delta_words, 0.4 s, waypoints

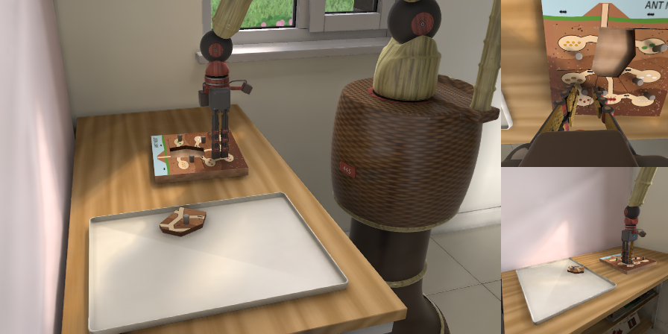R -84 540 1235, 0 100 0, -28 0 96, 32. Base. Camera 594, 0 44 90, 100 -1 0

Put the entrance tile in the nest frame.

R left 4 up 34 near 29 tipaway 0 B500500500
